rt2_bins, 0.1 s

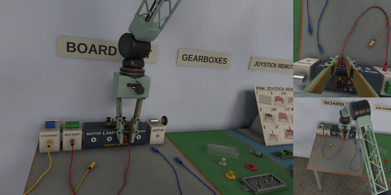R 393 -755 62, 0 0 -100, 100 0 0, 30. Base. Camera 603 -48 416, -35 -90 -25, -94 34 11

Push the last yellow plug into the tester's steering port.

0 131 132 134 128 128 125 211 128 128 128
